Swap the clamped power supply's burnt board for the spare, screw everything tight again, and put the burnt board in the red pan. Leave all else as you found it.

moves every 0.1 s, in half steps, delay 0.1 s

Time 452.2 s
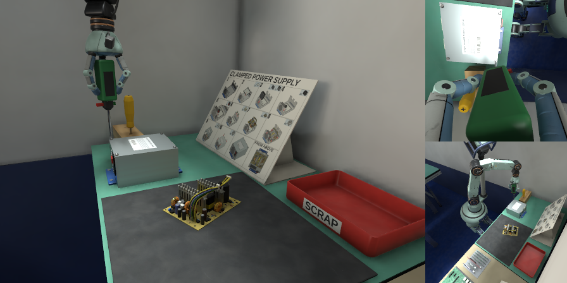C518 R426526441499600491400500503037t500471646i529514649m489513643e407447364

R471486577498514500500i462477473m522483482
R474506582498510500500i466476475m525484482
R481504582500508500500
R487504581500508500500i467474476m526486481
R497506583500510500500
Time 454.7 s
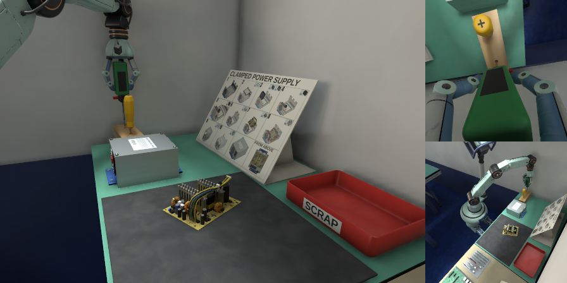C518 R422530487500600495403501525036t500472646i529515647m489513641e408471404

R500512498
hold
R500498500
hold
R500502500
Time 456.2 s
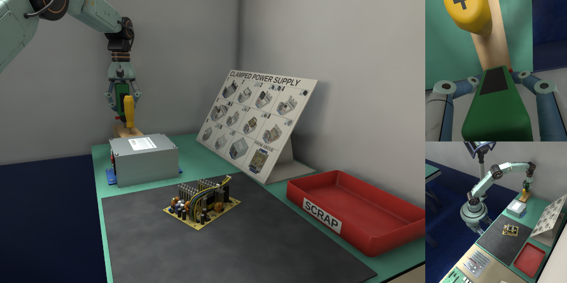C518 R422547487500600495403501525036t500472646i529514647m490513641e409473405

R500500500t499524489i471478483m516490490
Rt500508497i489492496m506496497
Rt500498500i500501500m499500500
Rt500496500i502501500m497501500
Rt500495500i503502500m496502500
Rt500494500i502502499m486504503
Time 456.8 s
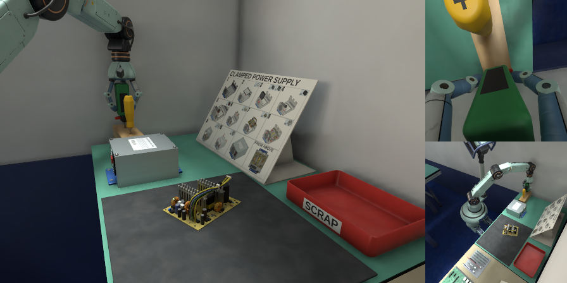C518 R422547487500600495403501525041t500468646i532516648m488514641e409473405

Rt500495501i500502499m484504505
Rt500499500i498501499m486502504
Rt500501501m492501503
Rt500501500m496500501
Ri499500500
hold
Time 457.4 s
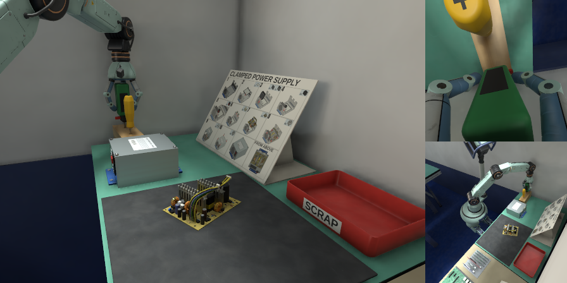C518 R422547487500600495403502525055t500465646i531518647m470518646e409473405

Rm499500500
R500496500t500494500i505503500m494503500
R500476500t500490500i509505500m490505500
R500452500
R500426500t500494500
R500408500
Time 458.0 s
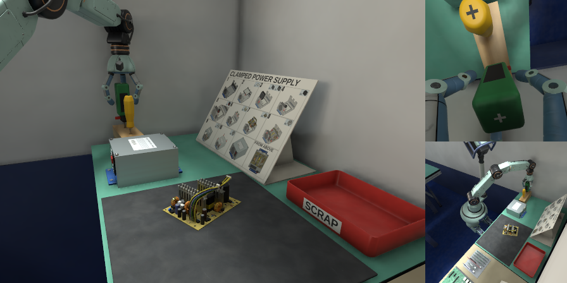C518 R422540487500600495403502525072t500456646i539522647m462522646e409472405

R501404494500502500500
R506414485498508500500
R514442460497522497500
R524480434497536493500
R531498413498546491500
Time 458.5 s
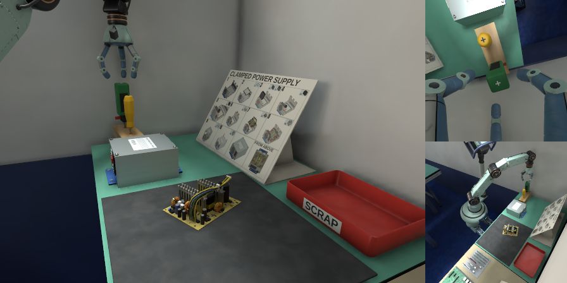C518 R424519481501600495407503537075t500454646i540523647m460523646e408468401

R536504402496552491500
R536506400496552491500
R536506400498552489500
R534506399498554489500
R536506400498554489500
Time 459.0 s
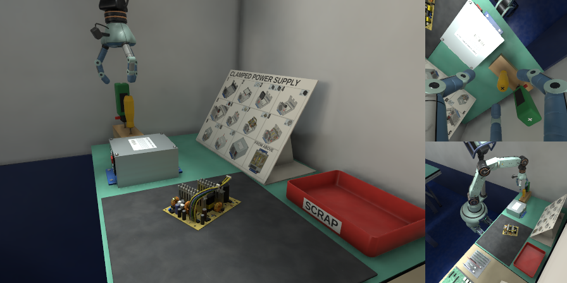C518 R434520453507599491436511576075t500454646i540523647m460523646e409453377

R543510407499552487500
R548514409499554487500
R555518414499554487500
R565524419501554486500
R569528428501552486500
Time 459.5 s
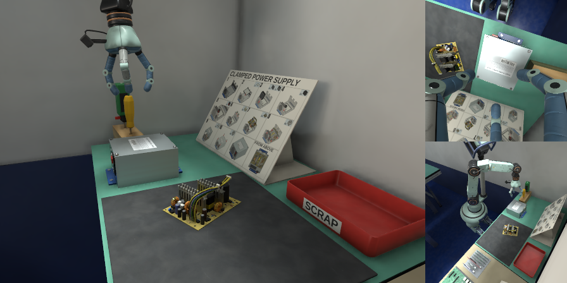C518 R446524430512598487479515597076t500454646i540523647m460523646e408446359

R574532431502552484500
R575532434504552484500
R575532436504550484500
R575532436504550484500
R575532436506550483500
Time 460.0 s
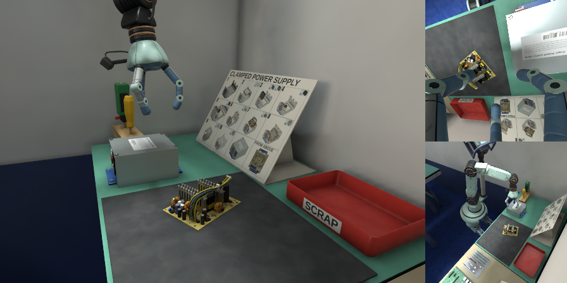C518 R469533409518597483535510593076t500454646i540523647m460523646e408445354

R578534432507552481500
R578534432507552481500
R575532434506550483500
R575534434507550481500
R562544445507548481500
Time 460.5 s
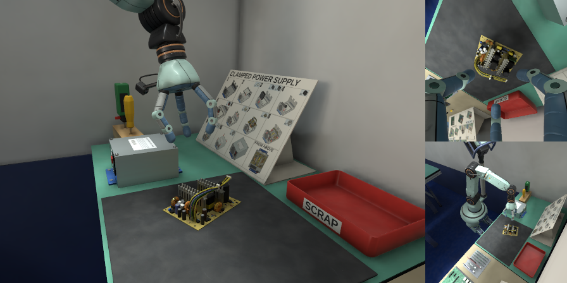C518 R490543390524595479576496565076t500454646i540523647m460523646e412447355

R547552460509544481500
R528550478506534485500
R510542494505522489500
R501524502503512495500
R500508502500504498500
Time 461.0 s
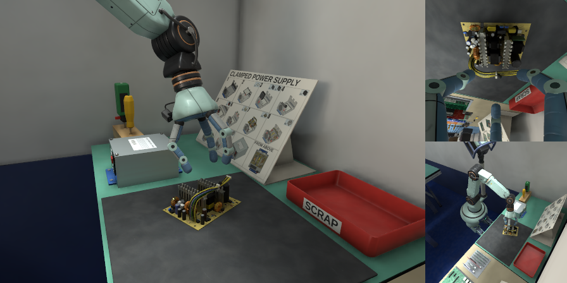C518 R499555382528593476591482536076t500454646i540523647m460523646e419450358

hold
hold
R500516500
R500532500
R500540502
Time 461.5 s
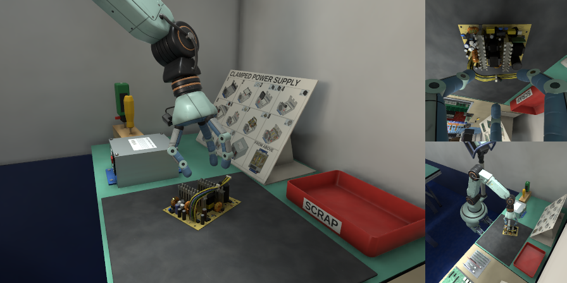C518 R498557382528593476592482536076t500454646i540523647m460523646e420450358

R498542501
R498536500500498500500
R500530500
R500528500
R500524500
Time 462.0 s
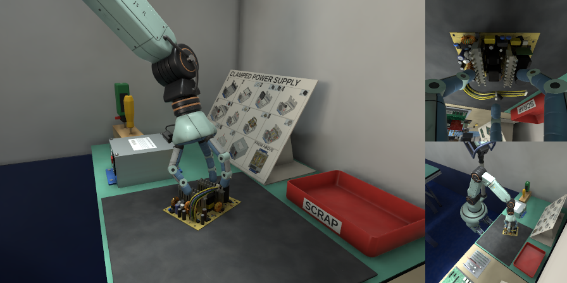C518 R498567383528593476591482537076t500454646i540523647m460523646e425453361

R500514500
Rt500501500
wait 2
Ri496497500m504498500
Rt500499500
Rm504498500
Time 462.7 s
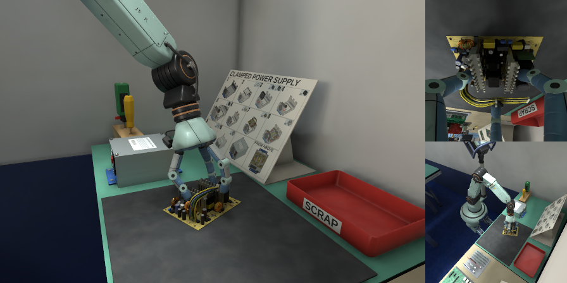C518 R498570383528593476591482537074t500454647i538522647m462522646e426454362

Ri496498500m504498500
Ri496498500m504498500
Ri500501500m504498500
Rm504498500
Rt500503500i497498500
Rt500509499i488493497m510494497
Rt500515497i481488494m517490494
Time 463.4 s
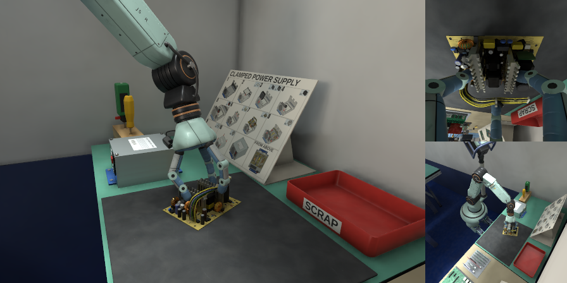C518 R498570383528593476591482537068t500454647i535521647m467519647e426454362

R500496500t500516497i479488493m520489493
R500488500i481488494
R500476500m518490494
R500466502t500515497m515491495
R506458501500498500500i481487493m510494496
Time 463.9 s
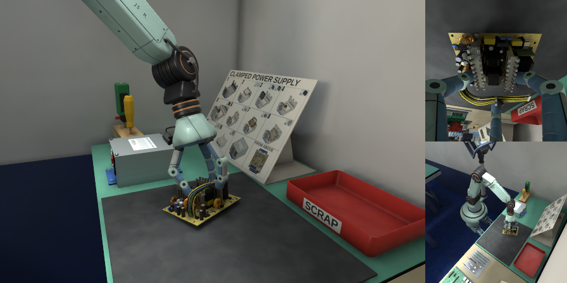C518 R498567382528593476591482537060t500456646i533520646m474515645e425453361

R518452500500494500500
R541458500500486500500i482486494
R566472499500474500500
R587484498500466500500
R597488496500464500500t500516497i482485493m511495497
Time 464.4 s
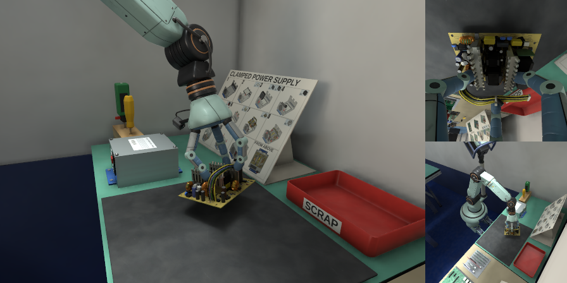C518 R510557383531593480585482550060t500456646i533520646m473515645e425453360

R601486497500464498500
R601486497500462498500
R599486497502462499500
R599486497502462499500i483484493
R601486497500462498500
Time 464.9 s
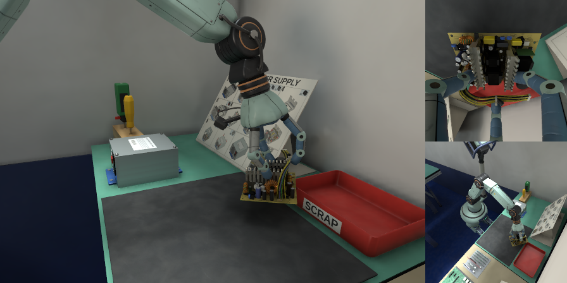C518 R538554382536593493562482576060t500456646i533520646m474515645e438461360

R599488499500462498500
R601486497500462498500
R603486498500462498500
R595488498500464498500i483484493m509494497
R582492499500470498500
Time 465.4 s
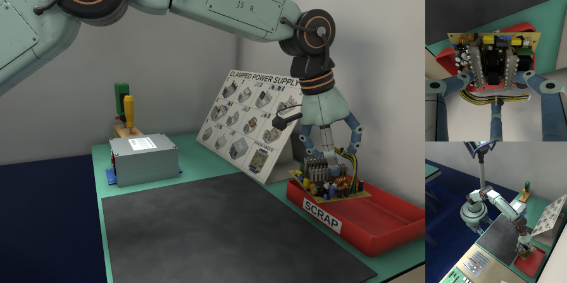C518 R566551382536593506532482593060t500455646i533519646m474515645e457479359

R564500499500476498500
R537520501500486498500
R515526499500494498500
R504512499
Ri483483492m508495497
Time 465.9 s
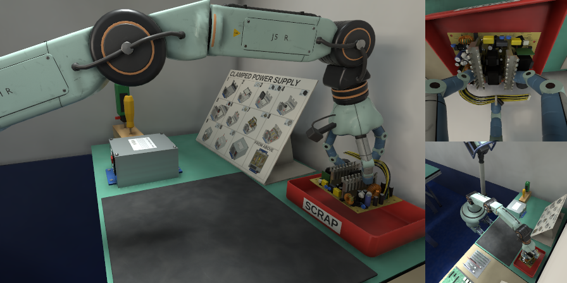C518 R577556382535593512517482597060t500455646i534519646m474515645e470501357

hold
hold
R502512500500504502500
R504530501499506504500t501516497i483483493m507496498
R502540500
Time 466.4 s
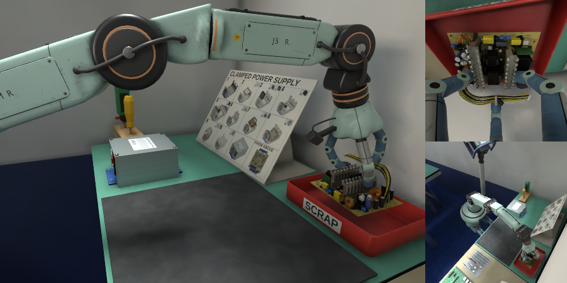C518 R578558382535593511519482597060t500455646i534519646m474515645e471502358

R500540500
R498532500
R498524500
R498514500t501516496m506496498
R498510500
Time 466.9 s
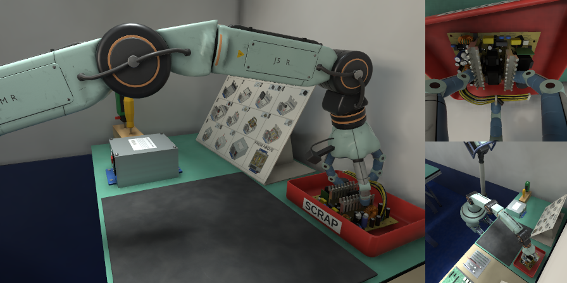C518 R578568382534593510520482596060t500455647i534519646m474515645e472505358

R500506500
R498506500
R498504500
Rt501516497m506496498
hold
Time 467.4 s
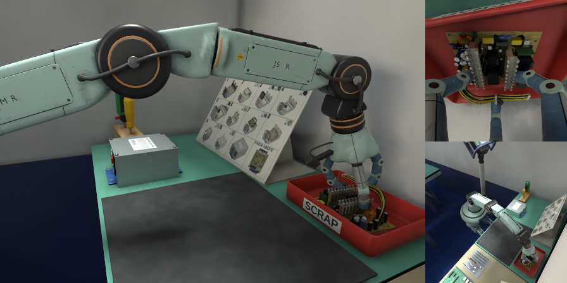C518 R578569382534594510520482596060t500455646i534519646m473515646e472505358

hold
R500504500t500508499i491491497m503498499
Rt500499500i500499500m501500500
Rt500498500i502501500m498501500
Rt500496500i504502500m497502500
R500502500t500496500m496502500
Ri503501500
Rt500499500i503501500m495503500
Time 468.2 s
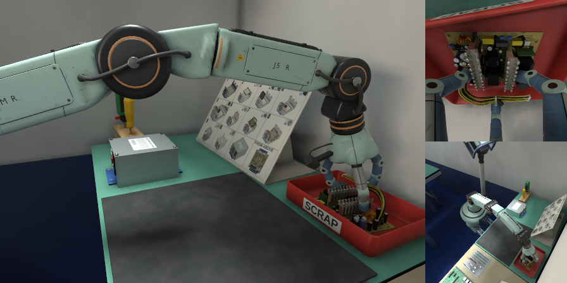C518 R578570382534594510519482596068t500451646i536521646m470517646e472505358

Rt500503500i503501500m492505500
Rt500504500i502501500
hold
Rm497502500
Rt500502500
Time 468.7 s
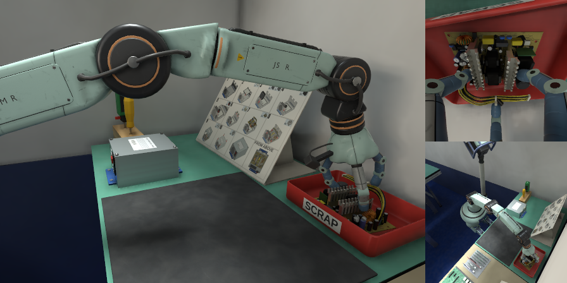C518 R578570382534593510520482596075t500453646i539522646m461522646e472505358

hold
R500488500
R500464500t500502500
R496436499
R489414495
R471412485
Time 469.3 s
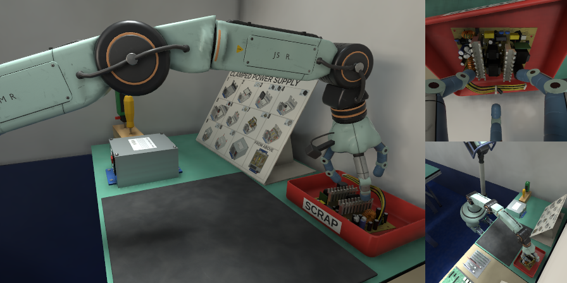C518 R578562382534593510520482596075t500454646i539522646m460523646e471503358

R447428473t500499500
R426438466
R418446464
R422454463
R439466471
